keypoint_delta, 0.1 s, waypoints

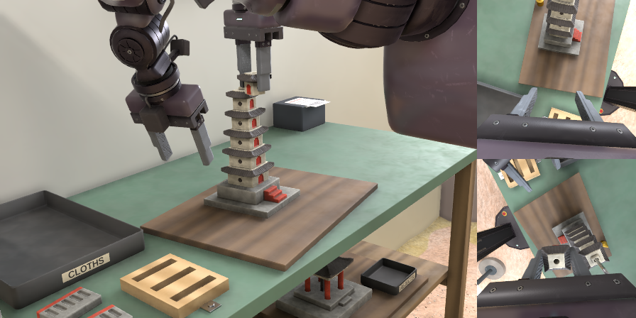R 19 167 941, 0 100 -1, -53 0 85, 44. L -98 259 840, 19 92 34, 88 -1 -48, 69. Base. Camera 1249, -2 31 95, 100 5 0

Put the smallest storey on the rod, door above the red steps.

R491448540507500514490499489 L495524485500498515494498503 B500500500
